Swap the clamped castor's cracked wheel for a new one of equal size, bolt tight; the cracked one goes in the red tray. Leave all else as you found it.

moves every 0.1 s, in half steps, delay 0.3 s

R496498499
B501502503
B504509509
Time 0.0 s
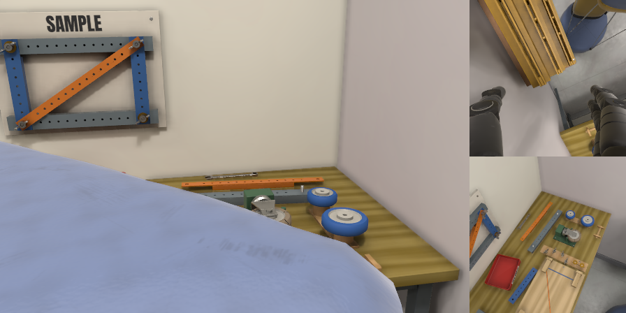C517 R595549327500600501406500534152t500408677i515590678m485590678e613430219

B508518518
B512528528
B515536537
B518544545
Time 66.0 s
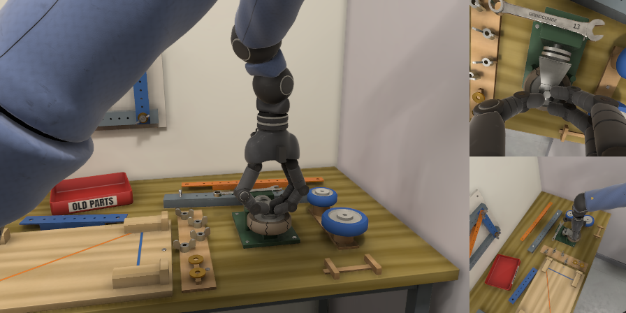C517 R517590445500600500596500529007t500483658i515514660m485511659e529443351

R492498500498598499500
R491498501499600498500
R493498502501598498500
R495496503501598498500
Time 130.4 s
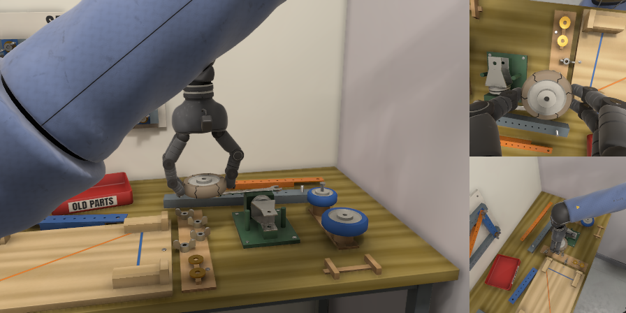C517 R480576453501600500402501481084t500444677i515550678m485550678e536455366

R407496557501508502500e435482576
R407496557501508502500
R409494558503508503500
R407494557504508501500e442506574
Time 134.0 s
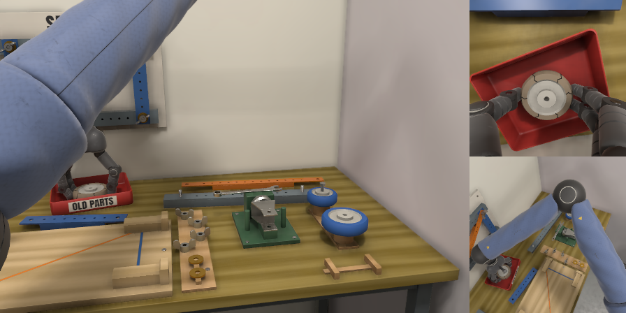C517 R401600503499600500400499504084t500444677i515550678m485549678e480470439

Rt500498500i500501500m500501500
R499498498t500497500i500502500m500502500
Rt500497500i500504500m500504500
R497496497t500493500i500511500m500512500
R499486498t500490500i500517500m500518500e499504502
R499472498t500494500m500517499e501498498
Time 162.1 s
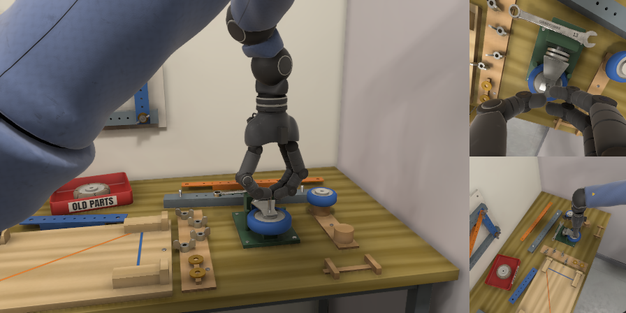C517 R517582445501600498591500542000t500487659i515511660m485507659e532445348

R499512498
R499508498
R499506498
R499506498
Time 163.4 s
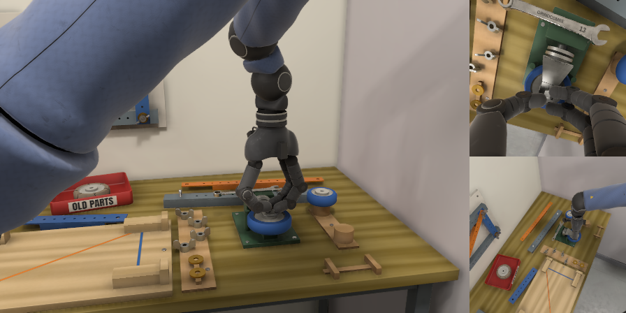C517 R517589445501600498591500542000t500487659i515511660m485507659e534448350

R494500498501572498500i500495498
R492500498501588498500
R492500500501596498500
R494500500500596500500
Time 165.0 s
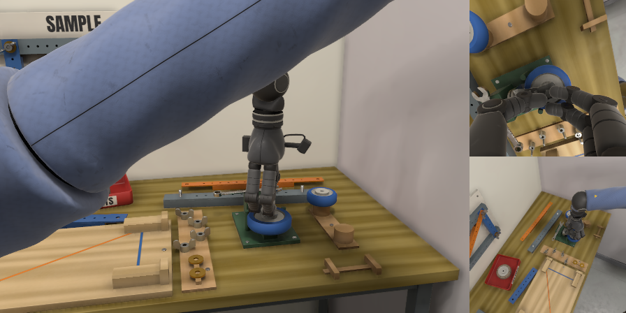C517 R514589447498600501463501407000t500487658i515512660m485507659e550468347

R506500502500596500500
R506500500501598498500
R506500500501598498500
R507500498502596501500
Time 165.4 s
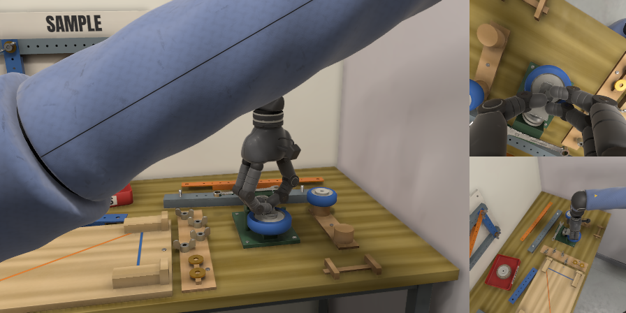C517 R515589448499600502411501454000t500488658i515512660m485507659e553474347

R507500496502598501500
R506500495501596498500e503506505
R506500495499594498500e488476507
R504500493501594498500
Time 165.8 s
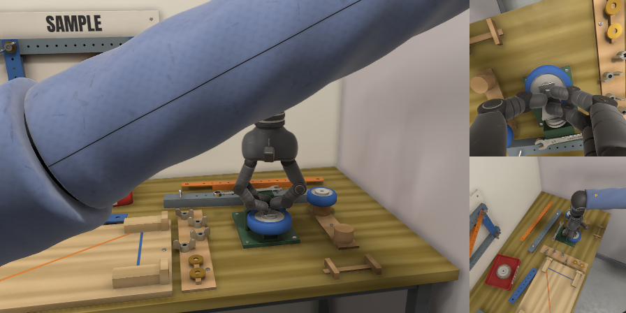C517 R517589448501600503403500523000t500488658i515512660m485507659e555478347

R504500493501596498500e504506501
R505500491502598501500e505514504
R503500490500596500500e491482501
R500500492501594498500e489480503
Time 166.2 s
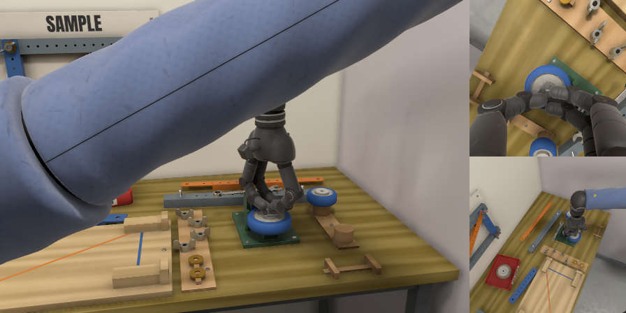C517 R518589448503600501440501580000t500487659i515512660m485507659e554476348

R499500491501596498500e499500502
R499502491502594501500e509516499
R499502491502584501500e489482503
R498500493501568498500e467442507
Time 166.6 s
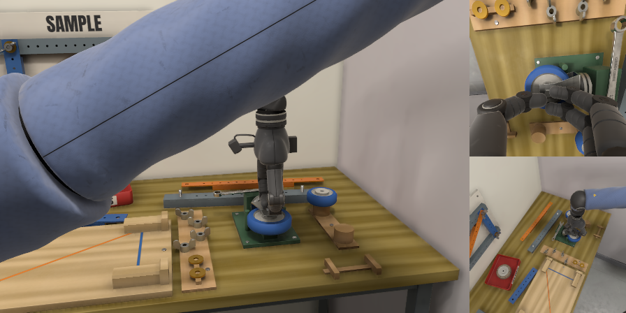C517 R518589446503600499506501600000t500487659i515512660m485507659e553474348

R497500495501542498500e469450507
R499500498500516500500
hold
hold
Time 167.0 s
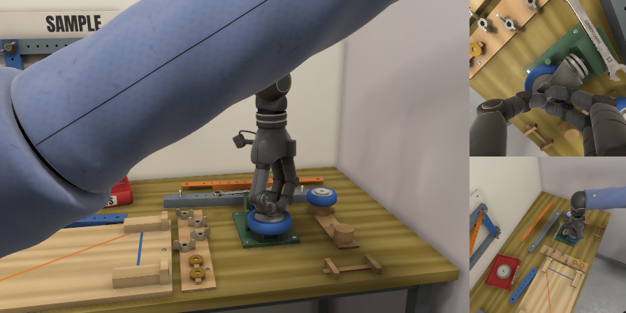C517 R518589445503600498558500581000t500487659i515511660m485507659e550469348

Rt500502499i500498499
Rt500501500i500499500
Rt500499500i500501500m500502500
R499500498500496500500t500497500i500503500m500503500
R499500498500474500500t500496500i500504500m500505500
R500500500500450500500t500493500i500507500m500509500
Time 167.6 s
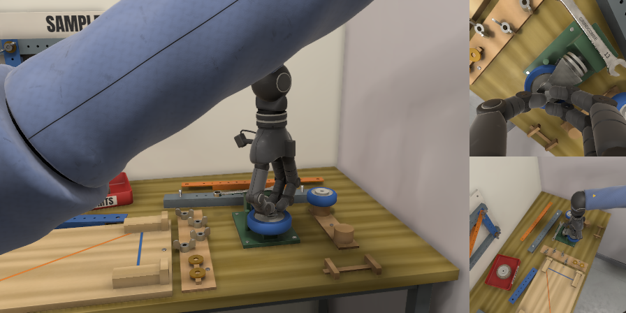C517 R518589445502600498560500580000t500487659i515512660m485507659e548466348

R499498502500428500500t500496500i500506500e488482507
R499496502499412502500i500503500m500506501
R499494504499406502500
R499496504500404500500t500501500i500499500
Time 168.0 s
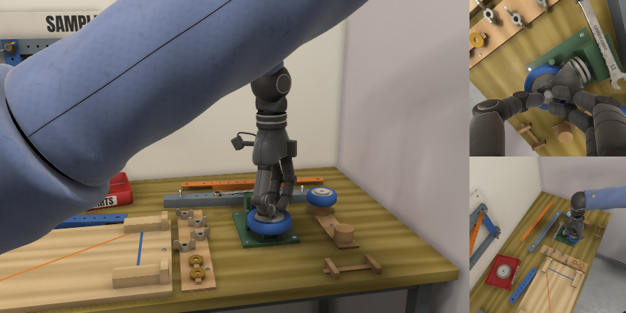C517 R518590446503600499538500592011t500481658i515517660m485513659e547465348

R499498504500402500500e484478505
R497496503499402502500
R495496503499400502500
R493496502501398502500e484480504
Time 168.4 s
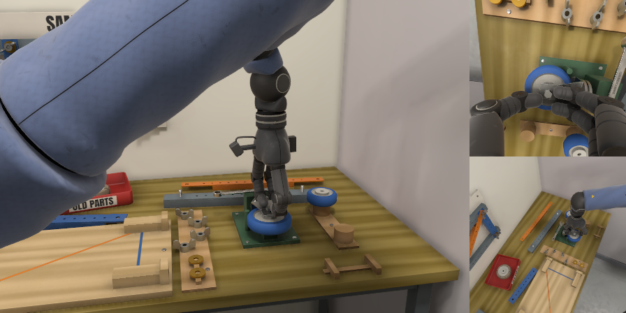C517 R518590447503600500469501595015t500481658i515518660m485517660e544460349

R493496502502400501500
R492496500500398500500
R492496498500398500500
R492496498499400502500e482478505
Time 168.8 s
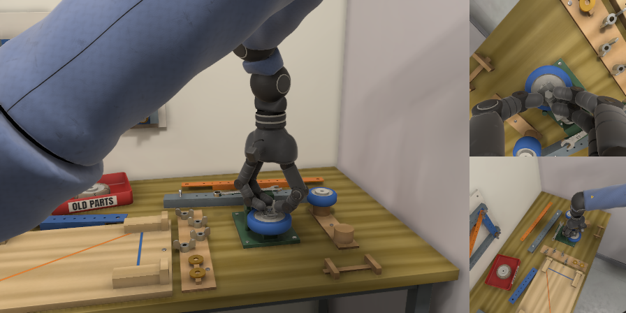C517 R518589448502600502413501549014t500481658i515518660m485517660e540454350

R493496496499398502500e479476508
R493496496499400502500e479478508
R494496494501398502500e479480508
R495496494502400501500
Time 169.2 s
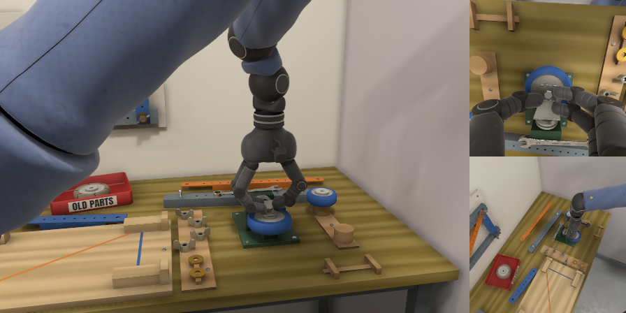C517 R516589448500600502403501476014t500481658i515518660m485517660e535449350

R496496493500402500500
R496496493500404500500
R498496493499404502500e475480513
R499496491499404502500
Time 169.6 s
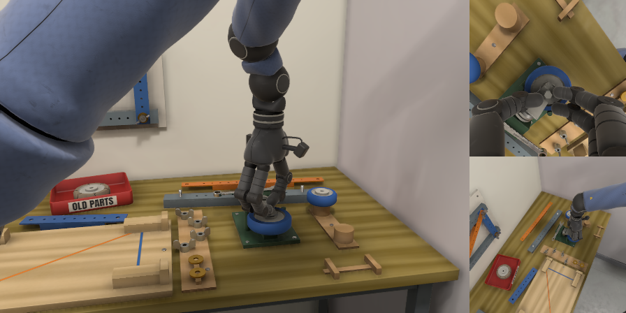C517 R515589448499600502446501416014t500481658i515518660m485517660e529443352

R501496490499404502500
R500496492502404501500e470478516
R502496492502404501500e467476519
R502494492500404500500e468480522
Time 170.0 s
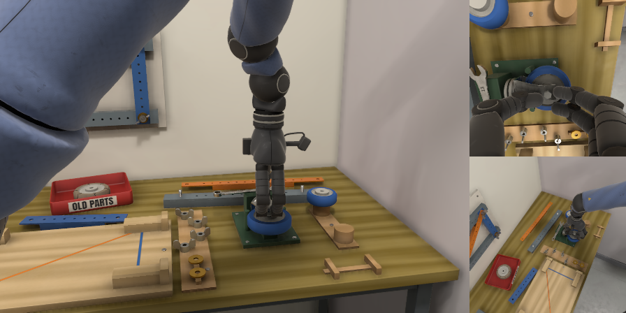C517 R515589446498600500515500401014t500481658i515518660m485517660e523438354

R502496492499402502500e468482524
R504498493499402502500
R506496495500404500500
R505496497500402500500
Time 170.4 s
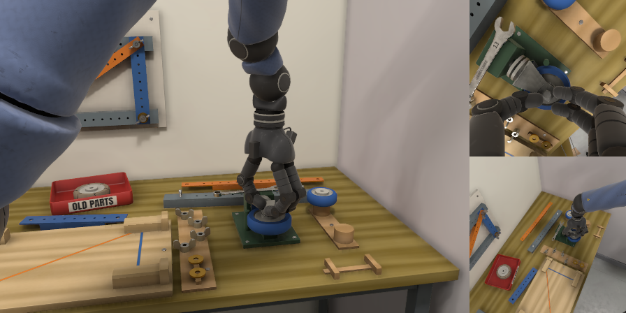C517 R515589445499600498576500435014t500481658i515518660m485517660e515432357

R505496497499404502500
R505496497499414502500e500502508
R504496499502428501500e542526486
R502496499502452501500e553532483
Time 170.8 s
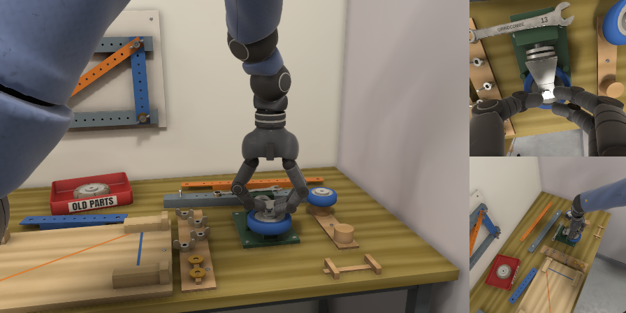C517 R517589445500600497600500502014t500481658i515518660m485517660e507427361

R501498498500478500500
hold
hold
hold
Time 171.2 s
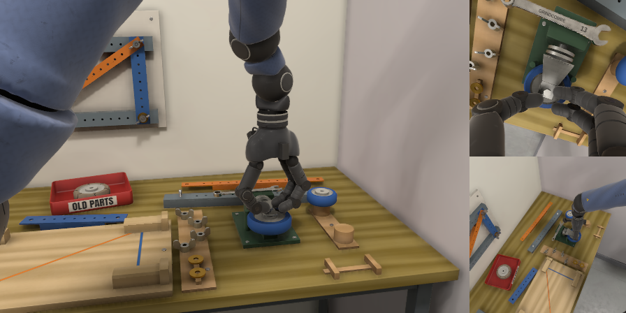C517 R518589445501600498589500546014t500481658i515518660m485517660e511429359

hold
hold
R499496498m500499500
R497496497502500501500t500505500i500495500m500495500e524516491
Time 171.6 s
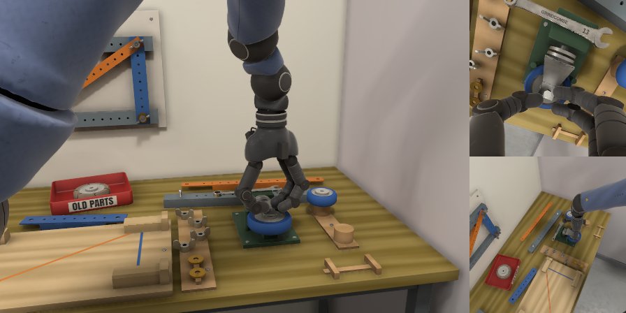C517 R517589445501600498589500546014t500481658i515518660m485517660e512429359

R497496497504498501500e538526478
R499498498503498503500m500495500e539526481
R499496498502500501500t500504500i500495500m500495500e532522491
Rt500499500i500500501m500495500e529522494
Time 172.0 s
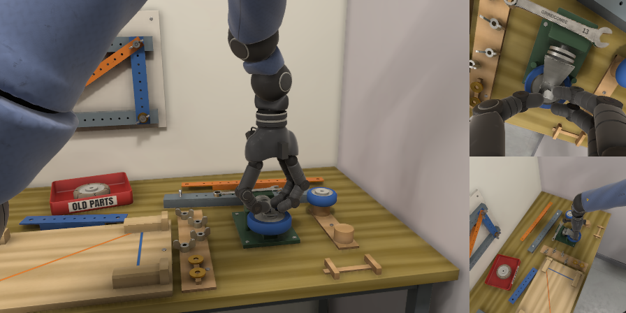C517 R517589445501600499589500546009t500484658i515516660m485515660e513430358

R499498498500506500500t500499500m500498500e531526493
R497498497500524500500t500503498i500497498m500499499e554546487
R495498496500548500500t500503498e573564481
R494498498500570500500t500504498i500496498m500499499e561560485
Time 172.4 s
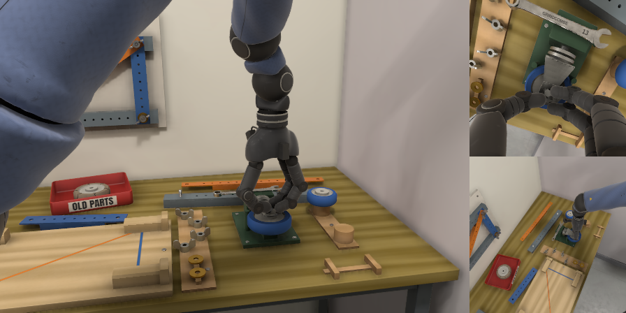C517 R517589445500600500589500546003t500485659i515513661m485509660e520434354

R494498498499586498500
R492498500499596498500t500504498m500498499
R491498501501598498500t500505498i500496498
R493498502501596498500t500505497i500495498m500498499
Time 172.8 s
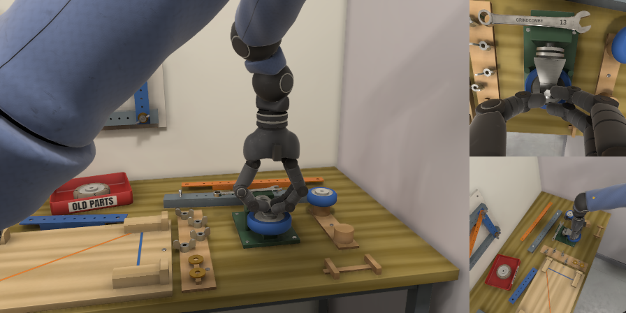C517 R517589444499600500600501508003t500486658i515513660m485508659e531444349

R495498503500596500500t500506497i500494497
R495498503500596500500m500498499
R497498503501596498500t500507496i500493497
R499498504499596498500i500492497m500498499
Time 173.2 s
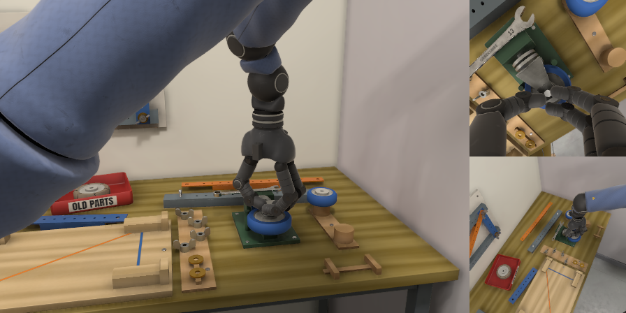C517 R515589445500600500580500440002t500486659i515513660m485507658e537450348

R498498506498598499500
R500498506500598500500t500508495i500491496m500498499
R501498504501598498500
R503498503501600498500t500509495i500490495m500498499
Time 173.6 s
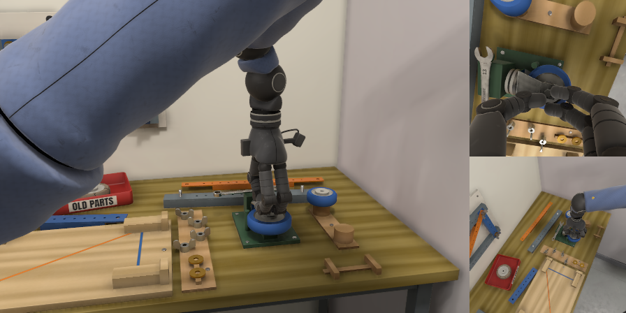C517 R514589446500600500521500402000t500486659i515513661m485505658e541456348

R503498503500598500500e508512507
R504498501500596500500
R504500501501594498500e508516507
R504500499501596498500
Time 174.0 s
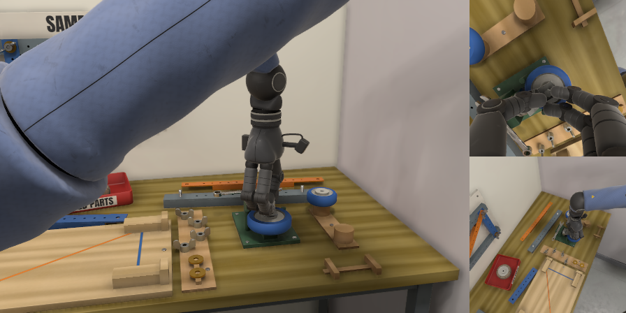C517 R515589448500600500450500413000t500487659i515514661m485503657e546462349

R504500499501598498500
R505500497500600500500
R505500497500602500500
R506500495501600498500
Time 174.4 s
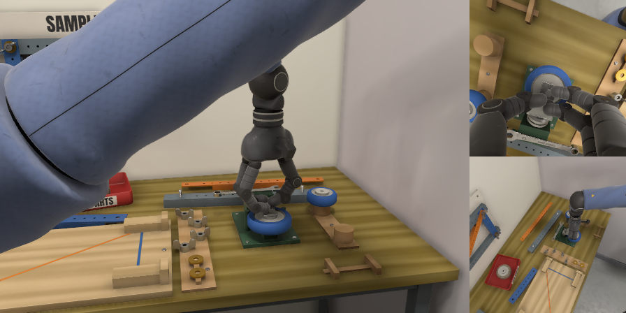C517 R516589449500600500406500467000t500487659i515514661m485503657e547465349

R504500495501600498500
R504500495500600500500
R502500492500600500500
R502500492501600498500e511520499
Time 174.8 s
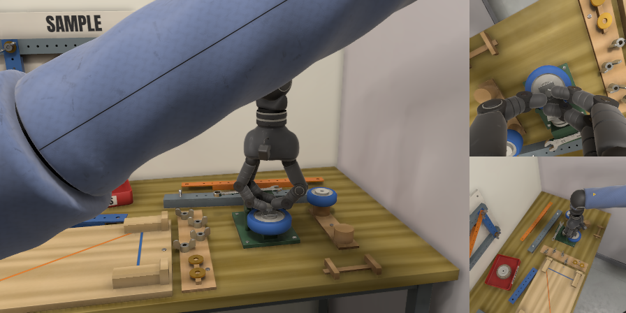C517 R517589448500600500408500540000t500487659i515514661m485503657e551471349

R500500492499598498500
R500500494501596498500
R498500493500592500500
R498500493500590500500e501504498
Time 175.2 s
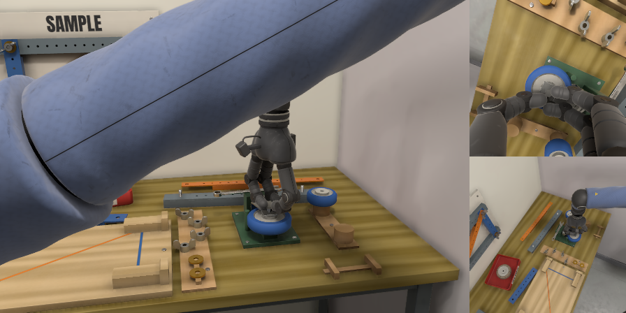C517 R518589447500600500459500591000t500487659i515514661m485503657e554476347

R498500493500584500500e475454499
R497500495501572498500e468440501
R497498495501552498500
R499498498500526500500
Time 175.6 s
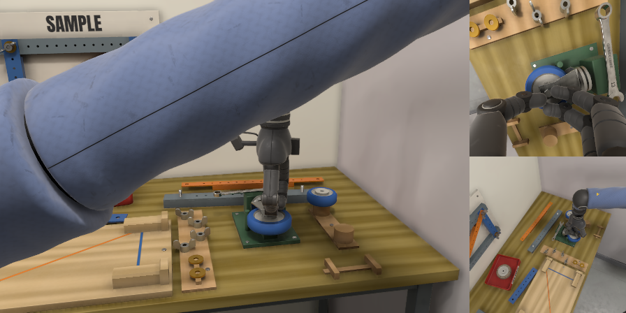C517 R518589446499600500526500597000t500487659i515514661m485503657e555478346

Rt500509495i500488495m500499500
hold
hold
Rt500505497i500494497
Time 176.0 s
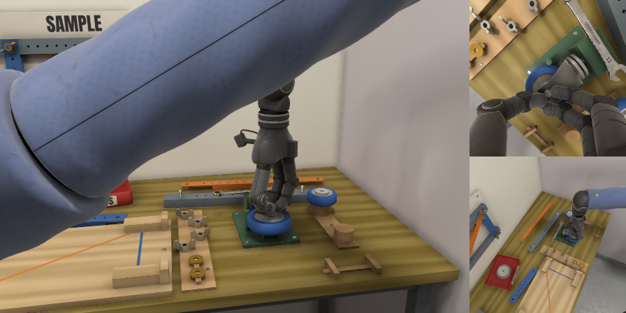C517 R518589445500600500555500584000t500487659i515514661m485503657e551471345

R498500499500498500500t500501500i500499500m500501500
Rt500499500i500502500m500502500
R500500500500494500500t500497500i500503500m500503500
R500498500500474500500t500496500i500505500m500504500e494492505
R500496500500450500500t500493500i500506500m500510501
R499496502500428500500i500502499m500511502
R501496502500412500500t500498499m500509502
